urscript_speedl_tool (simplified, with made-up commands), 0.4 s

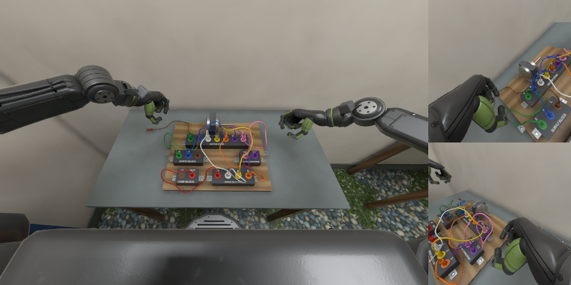R 263 435 335, -54 80 -25, -40 1 92, 12, tips 17 28 106, 17 66 108, 6 44 74, -10 41 66, -21 39 60. L -188 396 377, 15 99 -7, -33 -2 -95, 12, tips 18 -28 106, 17 -66 107, 7 -44 74, -10 -41 66, -21 -39 60. Base. Head 0 56. Camera 587, 0 83 56, 100 0 0

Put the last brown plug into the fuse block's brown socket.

right: speedl(in_tool([0.000, 0.001, 0.000, 0.00, 0.00, 0.00]), a=5)
right: rq_move(224)
right: set_thumb([0.000, 0.000, 0.000])
right: set_index([0.000, 0.000, 0.000])
right: set_middle([0.000, 0.000, 0.000])
right: set_ring([0.000, 0.000, 0.000])
right: set_little([0.000, 0.000, 0.000])
left: speedl(in_tool([-0.262, -0.064, 0.079, -0.08, -0.93, -0.27]), a=5)
left: rq_move(223)
left: set_thumb([0.000, 0.000, 0.000])
left: set_index([0.000, 0.000, 0.000])
left: set_middle([0.000, 0.000, 0.000])
left: set_ring([0.000, 0.000, 0.000])
left: set_little([0.000, 0.000, 0.000])
set_base([0.000, 0.000, 0.000])
set_head([0.00, 0.00])
